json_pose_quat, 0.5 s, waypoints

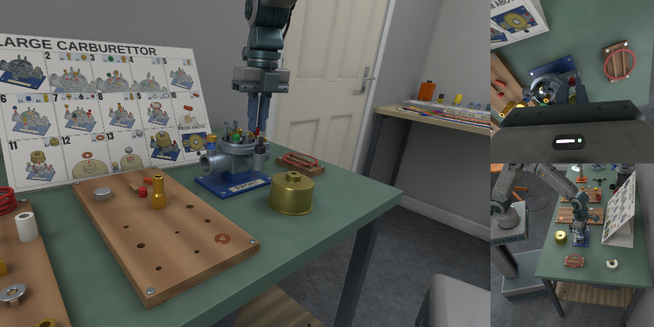R 523 -304 98, 0 0 -100, -54 -84 0, 12. Camera 236 237 243, 46 -81 -36, -85 -52 7
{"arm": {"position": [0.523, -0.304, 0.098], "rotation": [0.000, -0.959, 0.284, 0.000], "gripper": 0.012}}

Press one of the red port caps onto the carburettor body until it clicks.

{"arm": {"position": [0.523, -0.304, 0.085], "rotation": [0.000, -0.957, 0.289, 0.000], "gripper": 0.000}}
